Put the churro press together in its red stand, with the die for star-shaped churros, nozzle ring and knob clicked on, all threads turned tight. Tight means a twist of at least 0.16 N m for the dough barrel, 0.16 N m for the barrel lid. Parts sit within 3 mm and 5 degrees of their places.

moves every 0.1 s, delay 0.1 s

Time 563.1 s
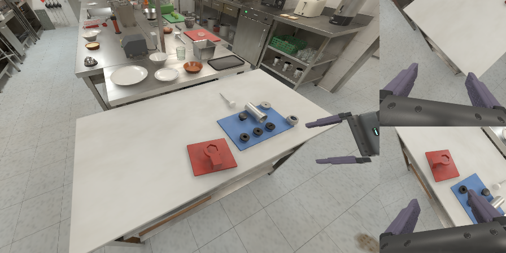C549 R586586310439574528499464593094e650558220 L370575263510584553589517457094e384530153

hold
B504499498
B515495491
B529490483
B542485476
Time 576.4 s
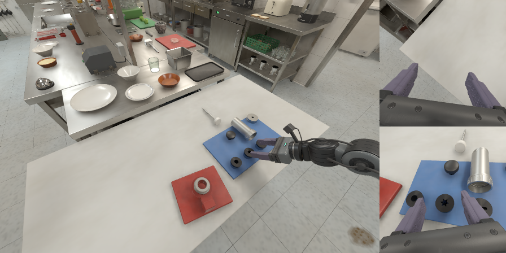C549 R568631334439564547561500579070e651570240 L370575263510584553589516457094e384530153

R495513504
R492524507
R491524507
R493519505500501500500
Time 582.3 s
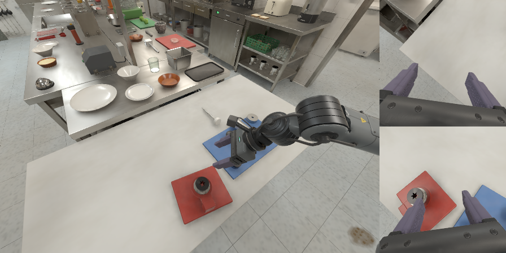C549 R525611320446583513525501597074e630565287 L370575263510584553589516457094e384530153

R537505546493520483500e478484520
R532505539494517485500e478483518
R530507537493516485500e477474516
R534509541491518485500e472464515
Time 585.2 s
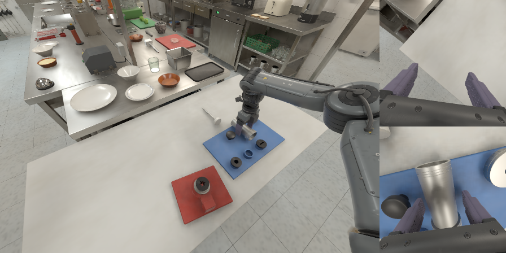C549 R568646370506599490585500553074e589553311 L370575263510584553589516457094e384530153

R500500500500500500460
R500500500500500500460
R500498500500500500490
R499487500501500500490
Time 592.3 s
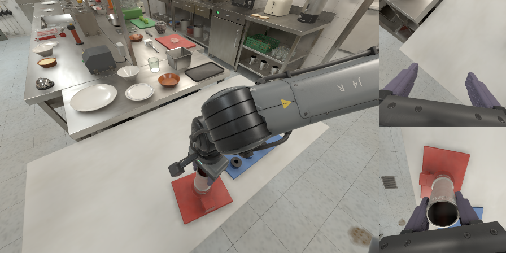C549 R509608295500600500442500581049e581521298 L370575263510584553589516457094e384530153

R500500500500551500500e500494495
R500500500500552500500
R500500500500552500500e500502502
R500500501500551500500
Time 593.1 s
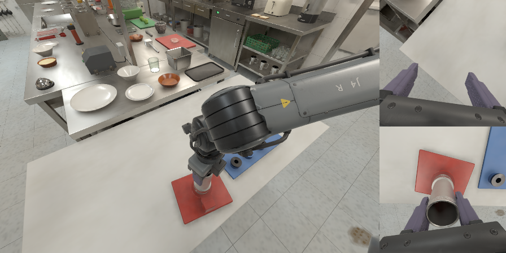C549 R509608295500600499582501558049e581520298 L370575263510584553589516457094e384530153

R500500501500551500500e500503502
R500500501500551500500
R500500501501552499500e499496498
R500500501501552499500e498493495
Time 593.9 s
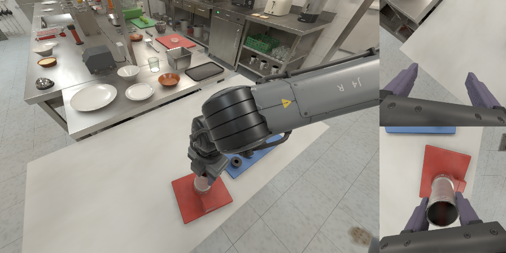C549 R508608295500600500556500417049e582521299 L370575263510584553589517457094e385530153

R501500501500551499500e498492494
R501500500501552499500
R501500500501552499500e498501501
R501500501500552499500
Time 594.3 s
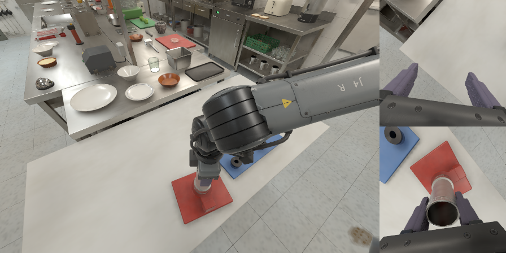C549 R508608295499600500491500400049e582520298 L370575263510584553589516457094e385530153

R501500501500552499500e499503503
R501500500500540499500
R501500500500519500500
hold
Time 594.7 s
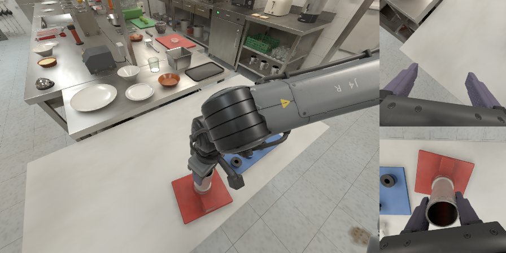C549 R508608295500600500427500432049e582522299 L370575263510584553589517457094e385530153

hold
hold
R501500500500500499511
hold
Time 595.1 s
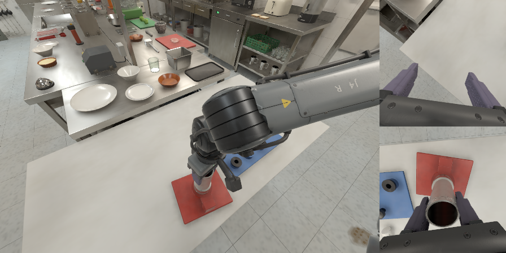C549 R508608295500600500424500435049e582522299 L370575263510584553589516457094e385530153

hold
hold
hold
hold
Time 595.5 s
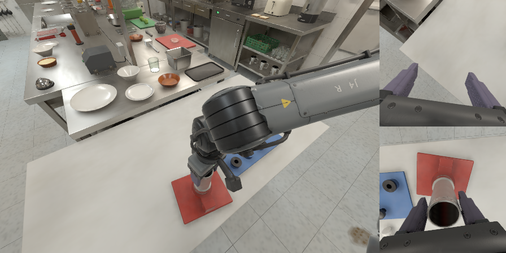C549 R509608295500600500424500435060e582522299 L370575263510584553589516457094e384530153

R499500500500488500500
R499500500500468500500e499495497
R500500500500454500500
R500499500500450500500
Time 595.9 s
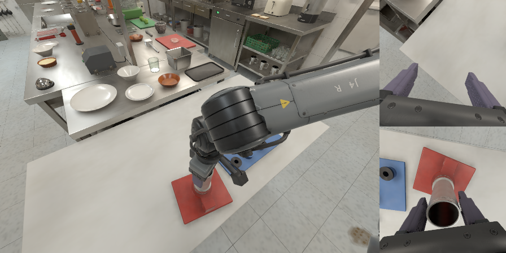C549 R509609295500600500458500409060e581521298 L370575263510584553589516457094e384530153

R500500500500450500500e500495496
R500500500500450500500
R500500500500450500500e500494496
R500500500500450500500
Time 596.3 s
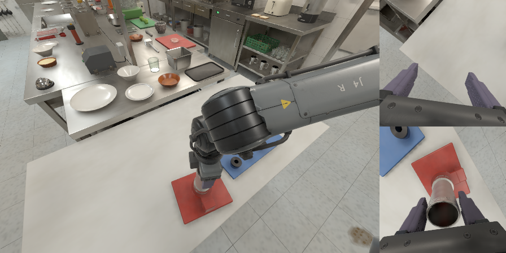C549 R509608295500600500532500405060e581518297 L370575263510584553589516457094e384530153

R500500500500450500500
R500500500500450500500e500494495
R500500500500450500500
R500500500500449500500
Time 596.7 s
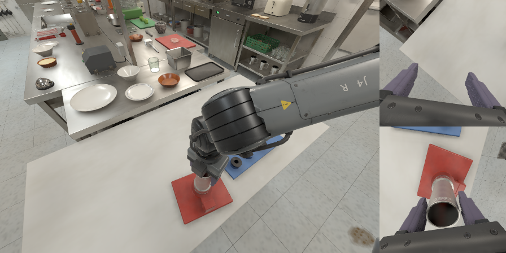C549 R509608295500600500589499454060e581516295 L370575263510584553589516457094e384530153

R500500500500450501500e500494495
R500500500500450501500
R500499500500450500500
R500500500500450500500e498494495
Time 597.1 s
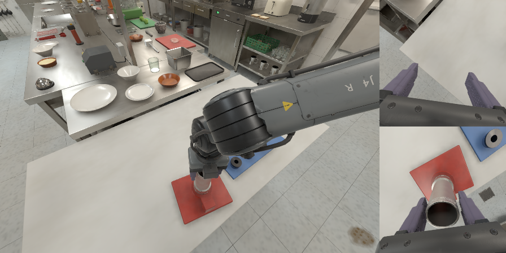C549 R509608295500600500596500529060e581514293 L370575263510584553589516457094e384530153

R500500500500450500500
R500500500500450500500
R500500500500450500500e499494494
R500500500500450500500
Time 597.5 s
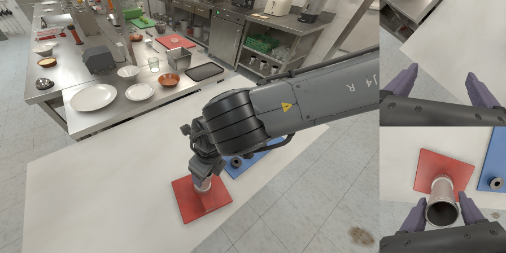C549 R509609295500600500548500588060e580512291 L370575263510584553589516457094e384530153

R500500500500450500500
R500500500500450500500e501503503
R500500500500450500500
R500500500500450500500
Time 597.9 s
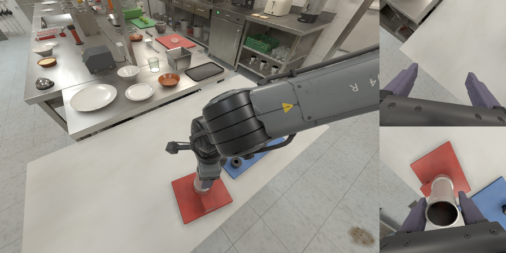C549 R509608295500600500474500596060e580511291 L370575263510584553589516457094e384530153

R500500500500450500500
R500500500499450500500e501501501
R500500500500461500500
R500500500500482500500
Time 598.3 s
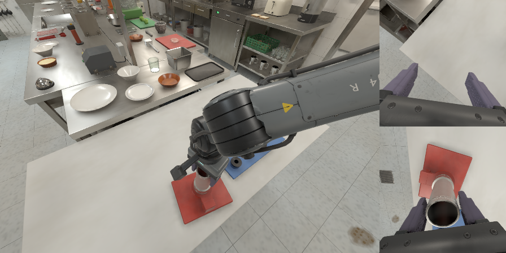C549 R509608295500600500418500557060e580511291 L370575263510584553589516457094e384530153

R500500500500496500500
hold
hold
R500500500500500500478
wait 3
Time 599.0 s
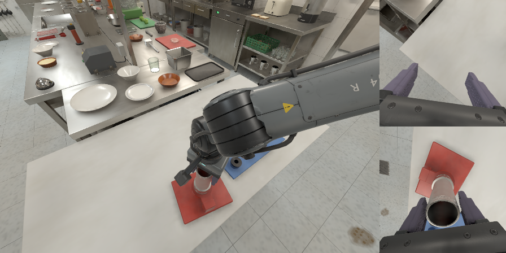C549 R509608295500600500415500553060e580511290 L370575263510584553589516457094e384530153

hold
hold
R500500500500512500500
R500500500500534500500
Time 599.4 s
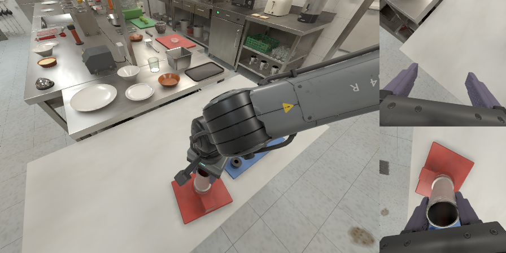C549 R509608295500600500417500556049e580511291 L370575263510584553589516457094e384530153

R500500500500549500500
R500500500500554500500
R500500500500554501500
R500500500500554501500e503505504
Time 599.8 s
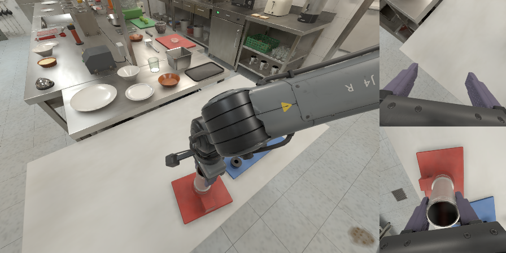C549 R509608295501600500476500597049e581515294 L370575263510584553589516457094e384530153

R500500501500554500500
R500500501500554500500
R500500501501546500500
R500500501501531500500e501501501
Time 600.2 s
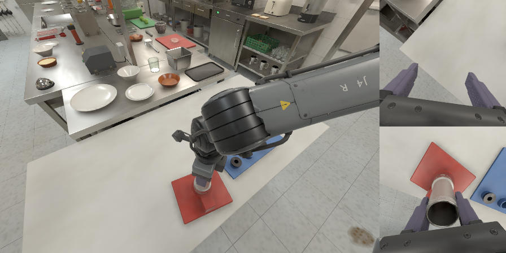C549 R509609295500600499553500585049e581518296 L370575263510584553589516457094e384530153

R500500501501521500500
R500500501501518500500
R500500501501518500500
R500500501501518500500
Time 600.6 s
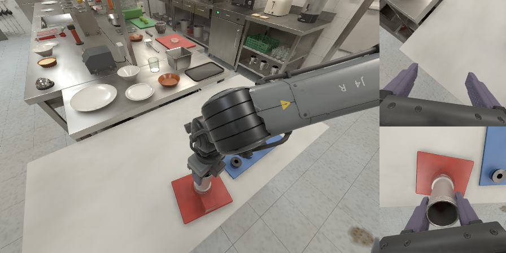C549 R509609295500600499579500562049e581518297 L370575263510584553589516457094e384530153

R500500501501526500500
R500500501501541500500e500502501
R500500501501542500500
R500500501501530500500
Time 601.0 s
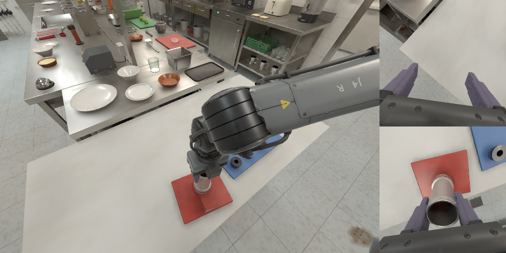C549 R509609295500600499598500517049e581520298 L370575263510584553589516457094e384530153

R501500501501521500500
R501500501501519500500
R500500501501518499500
R500500501501517499500e498497499
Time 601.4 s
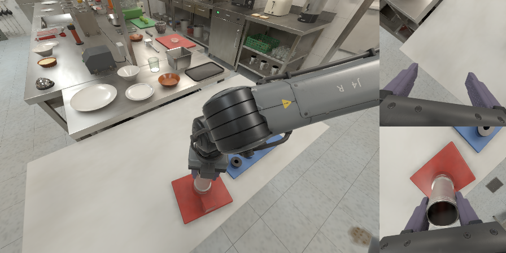C549 R509609295499600499599500483049e582521299 L370575263510584553589516457094e385530153

R501500501501526499500
R501500501501541500500
R501500501501550499500e499495497
R501500501500553499500e498492494
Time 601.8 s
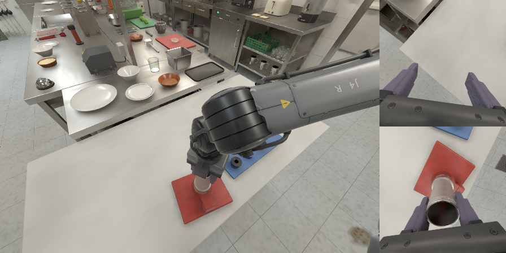C549 R508609295499600499579500438049e582521298 L370575263510584553589516457094e384530153

R501500501500554499500
R501500501501554499500e499503503
R501500501500554499500
R501500501500554499500e498495498
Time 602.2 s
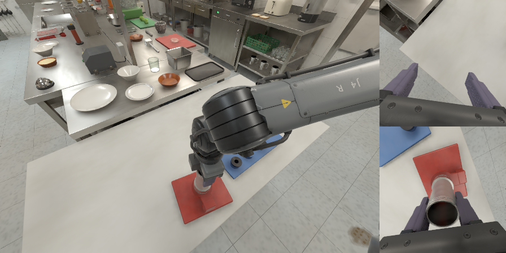C549 R508609295499600500508500400049e582522299 L370575263510584553589517457094e385530153

R501500500500555499500e498492495
R501500500500555499500
R501500500500541499500
R501500500500519499500e499499499
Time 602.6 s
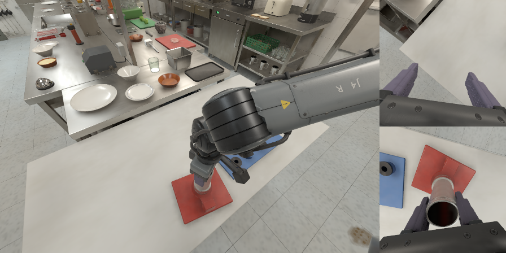C549 R508609295499600500433500425049e582521299 L370575263510584553589516457094e384530153

R501500500500505499500
hold
hold
R501500500500500499511
hold
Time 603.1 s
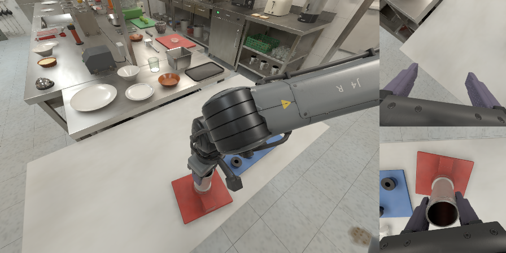C549 R508609295500600500427500432049e582520298 L370575263510584553589517457094e385529153

hold
hold
hold
hold
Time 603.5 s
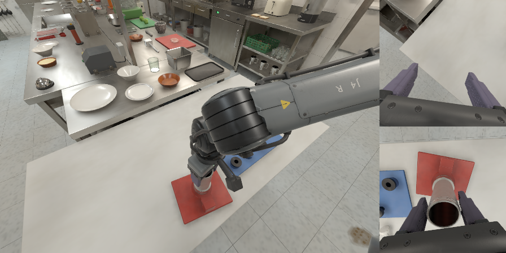C549 R509609295500600500426500432060e581520298 L370575263510584553589516457094e384529153

R500499500500488500500
R500499500500468500500
R500500500500454500500e500495497
R500501500500450500500
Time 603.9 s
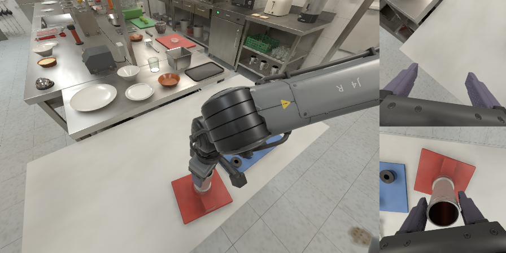C549 R509608295500600500452500412060e581519297 L370575263510584553589516457094e384529153

R500500500500450500500e500494496
R500500500500450500500
R500500500500450500500
R500500500500450500500e499494495
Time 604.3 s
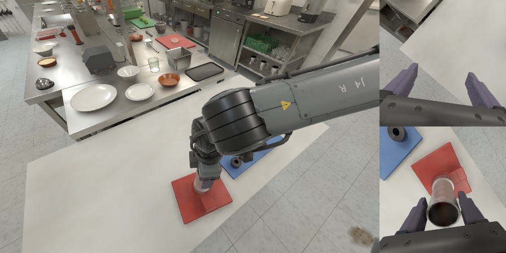C549 R509609295500600500526500404060e581518296 L370575263510584553589516457094e384530153

R500500500500450500500
R500499500500449500500
R500500500500450500500e499494495
R500500500500450500500
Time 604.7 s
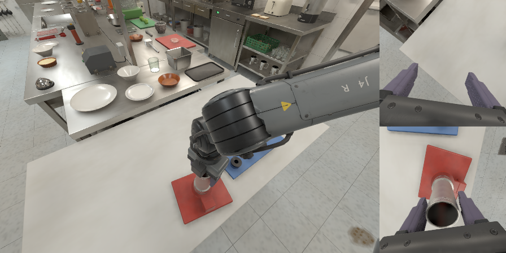C549 R509609295500600500586500449060e581515294 L370575263510584553589516457094e384530153

R500500500500450500500
R500500500500450500500e499494495
R500500500500450500500
R500500500500450500500e499493494
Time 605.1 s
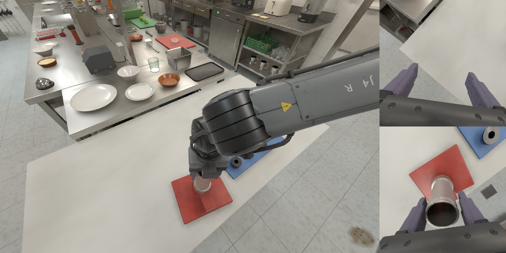C549 R509609295500600500599500514060e580513293 L370575263510584553589516457094e384530153

R500500500500450500500
R500499500500450500500
R500500500500450500500
R500500500500450500500e501503502
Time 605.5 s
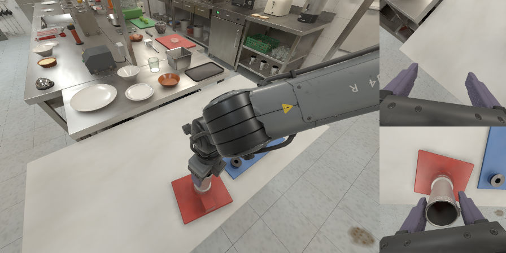C549 R509609295500600500554500584060e580511290 L370575263510584553589516457094e384530153

R500500500500449500500
R499500500499450500500
R500500500500450500500
R500500500500450500500e501501502
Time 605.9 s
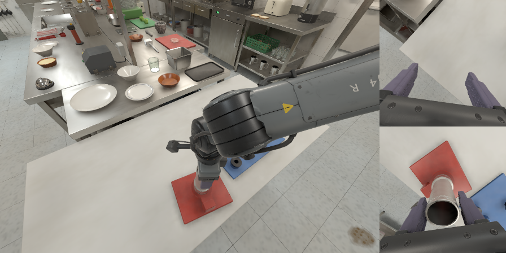C549 R509609295500600500489500599060e580511291 L370575263510584553589516457094e384530153

R500500500500450500500
R500500500500450500500
R500500500500461500500
R500500500500482500500
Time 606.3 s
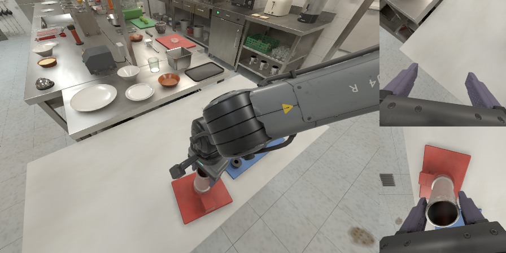C549 R509609295500600500418500558060e580511290 L370575263510584553589516457094e384530153

R500500500500496500500
hold
hold
R500500500500500500478
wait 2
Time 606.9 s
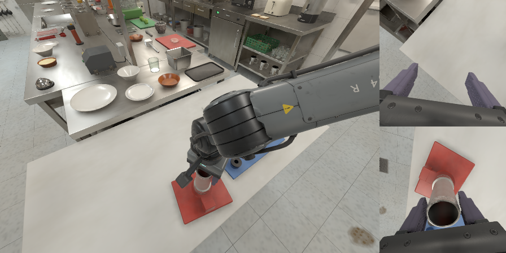C549 R509609295500600500413500550060e580511290 L370575263510584553589516457094e384530153

hold
hold
hold
R500500500500512500500
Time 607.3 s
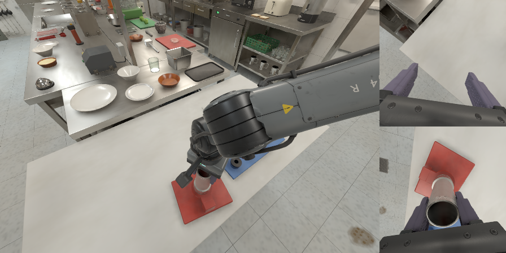C549 R509609295500600500413500550050e580511290 L370575263510584553589516457094e384530153

R500500500500532500500
R500500500500546500500e501504503
R500500501500550500500
R500500500500550500500
